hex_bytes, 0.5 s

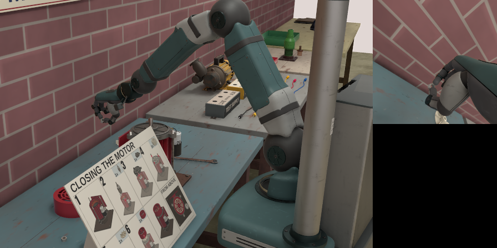R -253 534 1482, -20 95 26, -78 -31 54, 2, tips 18 34 106, 18 57 108, 7 44 68. Base. Camera 720, 1 34 94, 100 -2 0

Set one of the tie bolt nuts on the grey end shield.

8FC35B53FB4B855771FFF80D81B7F880F7E07F680180E7D5800800800
